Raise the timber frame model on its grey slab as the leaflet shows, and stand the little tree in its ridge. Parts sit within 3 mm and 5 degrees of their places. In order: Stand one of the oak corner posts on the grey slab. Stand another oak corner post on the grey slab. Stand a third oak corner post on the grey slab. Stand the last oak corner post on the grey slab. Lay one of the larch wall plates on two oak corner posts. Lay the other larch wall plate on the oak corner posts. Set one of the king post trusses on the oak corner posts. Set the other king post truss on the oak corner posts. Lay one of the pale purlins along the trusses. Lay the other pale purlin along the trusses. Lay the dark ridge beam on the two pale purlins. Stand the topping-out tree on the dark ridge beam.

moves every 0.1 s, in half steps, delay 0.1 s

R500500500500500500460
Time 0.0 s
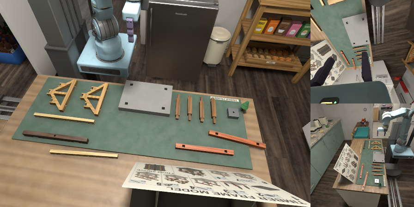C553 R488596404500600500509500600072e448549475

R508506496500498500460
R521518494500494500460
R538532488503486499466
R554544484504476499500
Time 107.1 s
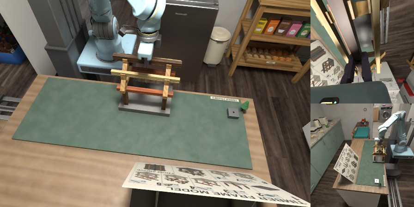C553 R498623394499600499511501599015e446554454

R500502500500500500512
R499500502
hold
R501496504
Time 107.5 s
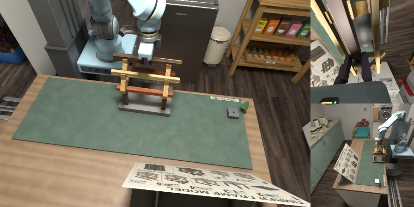C553 R498623395499600499510501599028e446554454

R501484504
R503468503
R515462499501502498500
R535464497499504497500
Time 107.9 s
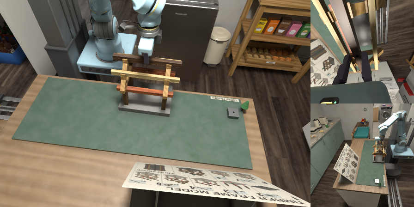C553 R500617395500600499511501599028e447553455

R565472495497506495500
R589482492496506492516
R603494488495508490500
R609502490493512489500
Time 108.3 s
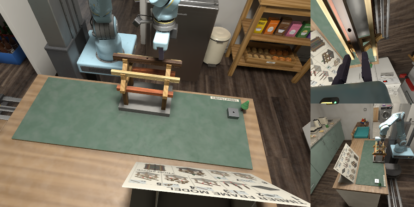C553 R517612394505600496516503599037e453556448

R611510489492514487500
R609516488491514482500e545528460
R608522488490516480500e546528465
R606528487490516480500e550530470
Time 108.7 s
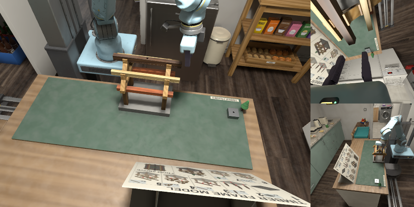C553 R541615391516598489528506596044e464563440

R606534487492516480500e555532474
R604538487492518480500e556534477
R601540488492518480500e556536479
R599546489491516478500
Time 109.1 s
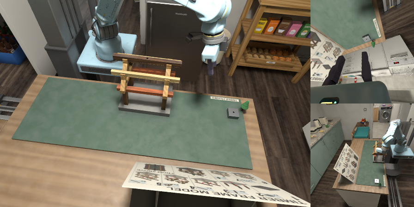C553 R564623389527594481541507591044e477570434

R597550488492514478500
R595552488492514478500
R592558489494514479500
R588560490494512481500
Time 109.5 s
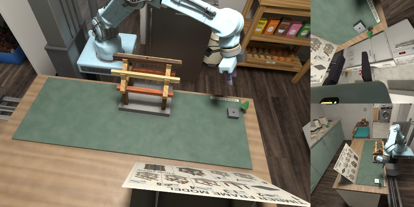C553 R585635387539588473551504586044e491580432

R586564489495510484500
R584568490496510486500
R573568491498508489500
R562566491498504493500
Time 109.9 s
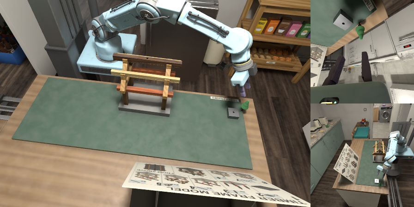C553 R601647385545584469556500583044e502590431

R539552492497502495500
R520538496
R504516499
R501506498
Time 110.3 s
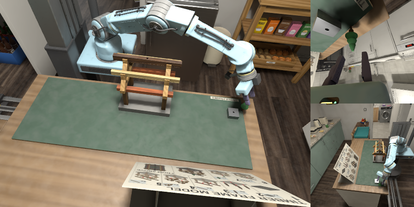C553 R609657384547582467558499582044e510601430

hold
hold
hold
R500518500
R501536498500502500495e502516488
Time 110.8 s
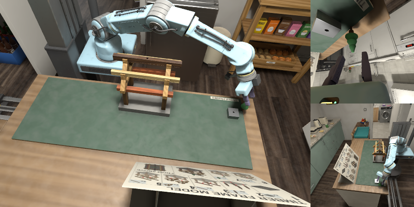C553 R608658384547582467558499582044e510601430

R501552496e504522487
R499558496
R498548499
R498532499500500500488
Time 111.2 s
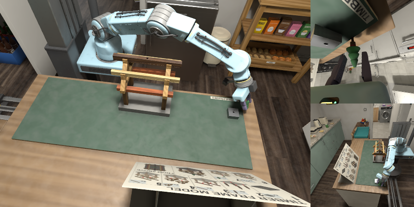C553 R609669384547582467558499581039e512605428

R499514497
hold
R498502499
hold
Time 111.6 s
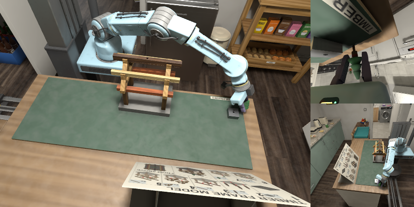C553 R608672383547582467558499581030e512606428

R498502499500500500494
R501502498
hold
hold
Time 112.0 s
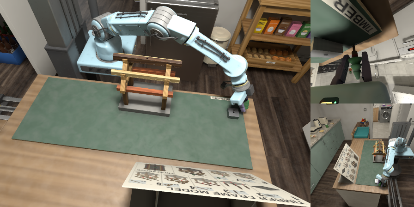C553 R608672383547582467558499581030e512606428

R500486500
R497468501
R487442508
R473428516
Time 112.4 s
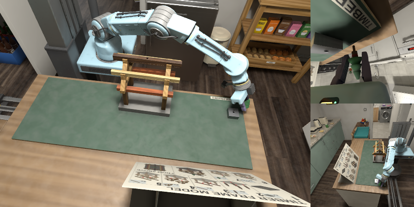C553 R608669383547582467558499581030e511604428

R456422525
R442424533502500501500
R433428536
R428434533
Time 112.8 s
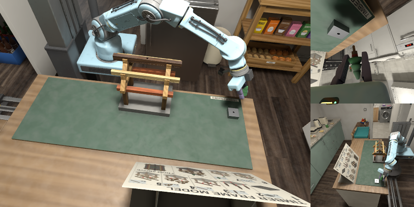C553 R597651390547582467558499581030e498584434

R424436531
R422438531e423434527
R419440527e423440529
R416444522e423444533
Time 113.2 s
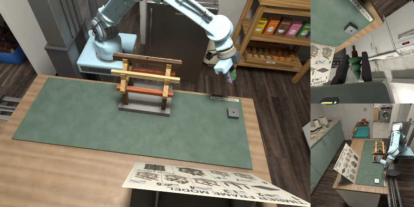C553 R580637396547582467558499581030e481569440

R415446522e424448538
R413448519e423452541
R411450514e424458544
R408452511e425462548
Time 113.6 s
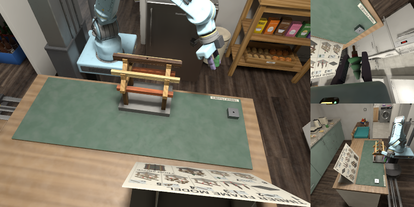C553 R564627400547582467558499581030e468560447

R406456508502502501500e429466554
R406458504
R405460500
R406464498499498502500
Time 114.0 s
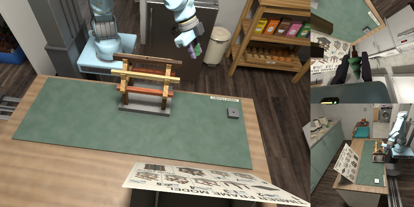C553 R543617402546582467559499580030e453552459

R405468493
R403472488
R403478482
R404484478
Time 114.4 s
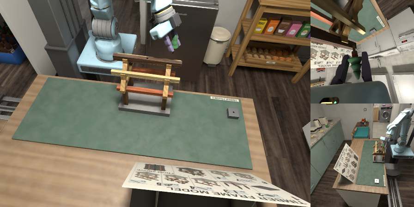C553 R519610400545583466559500581030e447548480

R413492475
R432502477
R459514484
R483520494
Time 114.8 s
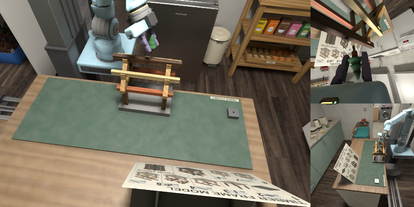C553 R503609395545583467559500581030e447548484

R496516499
hold
R500502500
hold
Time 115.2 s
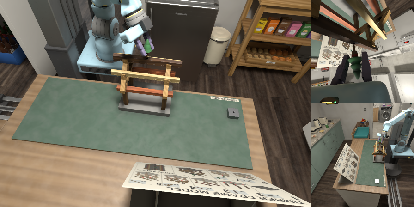C553 R502611394545583467559500581030e446548483

hold
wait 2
R500500500501502498500
R502502501503502497500
R502504501506502496500
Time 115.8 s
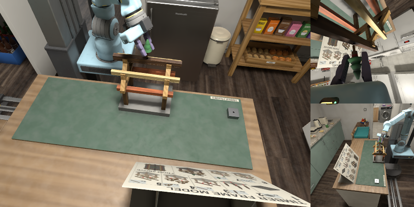C553 R502612395546583467560498580030e446548483

R500506500
R500506500
R500506500
R500508500
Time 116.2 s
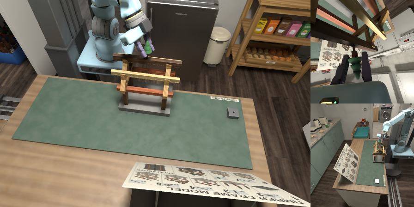C553 R502613395547583468560496580030e446548482

R500510500
R500510500
R500510500
R500510500
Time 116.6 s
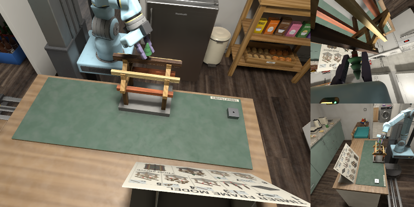C553 R502615395547583468560496580030e446548481

R500510500
R500508500
hold
R500504500
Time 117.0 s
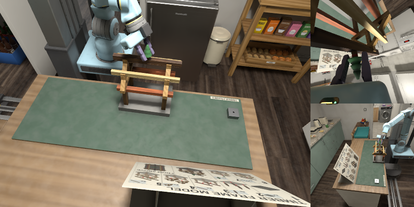C553 R502616395547582468560497580030e446548481

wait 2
R502502501502500501513
R502500501
R503500503
R501498504
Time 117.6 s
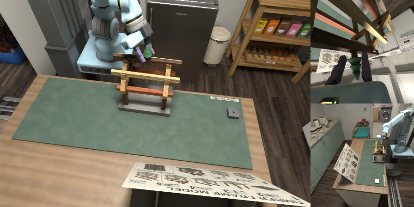C553 R502616395547583469560496580043e446548481

R496490507
R489478509
R483460513
R480446516
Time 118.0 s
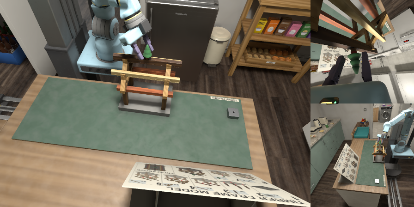C553 R501613397547583469560496580043e446548484

R482436515
R487438513
R491452508500498500500
R492472506
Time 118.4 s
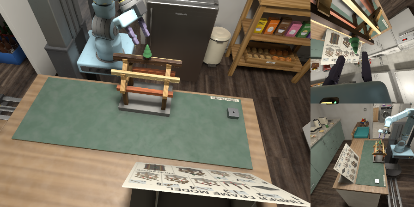C553 R497599400547583469560496580043e448548492

R495488503
hold
R501500498
hold
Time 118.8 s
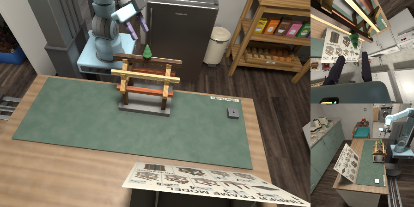C553 R496597400547583469560496580043e448548493

R500500500
hold
hold
hold
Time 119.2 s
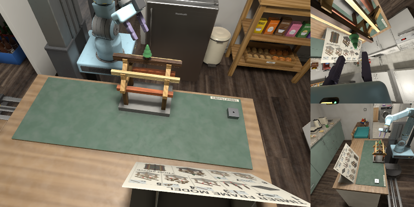C553 R496597400547583469560496580043e448548493

hold
hold
hold
hold
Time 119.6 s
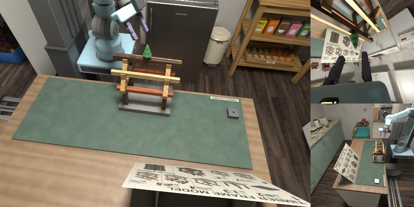C553 R496597400547583469560496580043e448548493

done
